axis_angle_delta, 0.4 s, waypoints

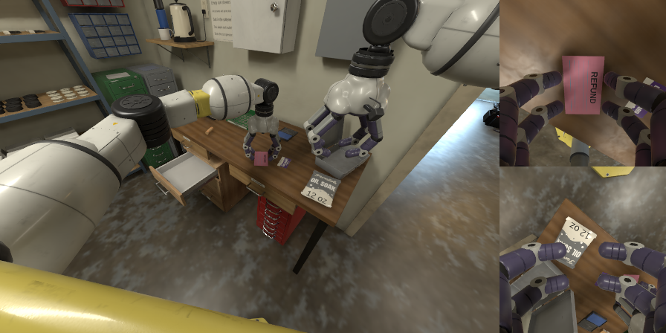R 649 -187 1063, 0 0 -100, -15 99 0, 48, tips 29 -36 211, 29 37 211, -29 37 211, -29 -37 211. L 889 77 834, 0 0 -100, 10 -99 0, 71, tips 29 48 234, 29 -48 234, -29 -48 234, -29 49 234. Camera 154 14 1405, 73 13 -67, 17 -99 0

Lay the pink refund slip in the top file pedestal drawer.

right position: 0.0 0.0 0.0; gripper: 4.8; thumb: 0.0 0.0 0.0; index: 0.0 0.1 0.0; middle: 0.0 0.1 0.0; ring: 0.0 -0.1 0.0
left position: 0.0 0.0 -1.2; rotation: -0.38 -0.92 -0.10 0.3; gripper: 7.1; thumb: 0.0 -0.1 0.0; index: 0.0 0.0 0.0; middle: 0.0 0.0 0.0; ring: 0.0 0.0 0.0
